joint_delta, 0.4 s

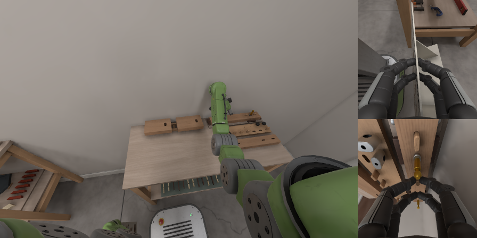R joints 13 39 11 63 102 129 112, 620 -448 951, 0 -52 -86, 100 -2 1, 2, tips 19 -8 147, 18 10 147, -18 6 145, -18 -5 146. L joints 66 -8 -1 49 112 80 26, -34 345 522, -70 3 -71, 6 100 -2, 0, tips 18 3 145, 18 -9 145, -18 -8 145, -18 4 145. Torso joints 710. Base. Camera 110 -14 1554, 65 -11 -75, -17 -98 0

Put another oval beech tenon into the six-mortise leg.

R500496493504516480515498t500514493i500480490m500484491r500517491 L498499501502500502500500t500475484i500538471m500538470r500470481 B500500500
